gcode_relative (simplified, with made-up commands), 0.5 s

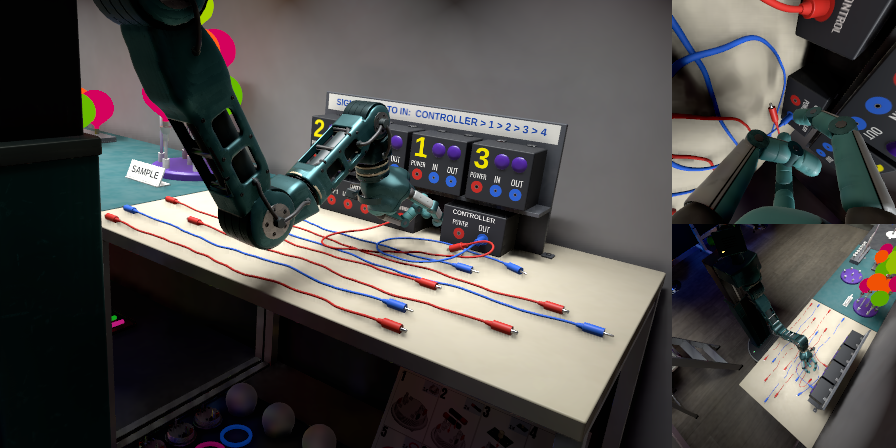R 610 -132 61, 71 -43 -56, 43 -36 83, 32, tips 0 30 107, 19 11 153, -19 11 152. Base. Camera -373 -567 367, 80 52 -29, 56 -82 8

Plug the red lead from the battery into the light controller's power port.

G91 G1 X12.1 Y-20.5 Z-4.7 A3.7 B5.9 C-17.0 S31.6
